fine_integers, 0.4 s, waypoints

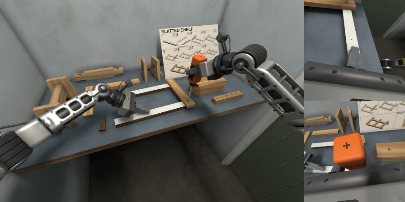R 583 -205 195, 75 35 -56, 43 -90 0, 42. L 514 -5 37, 1 -83 -56, -100 0 -1, 0. Base. Camera 121 -4 456, 74 -5 -67, -6 -100 0
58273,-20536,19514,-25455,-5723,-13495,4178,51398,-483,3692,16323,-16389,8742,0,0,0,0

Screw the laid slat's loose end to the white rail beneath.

58475,-20630,17897,-25674,-5661,-13262,138,51400,-473,3103,16419,-16409,8577,7,1,-6,-3
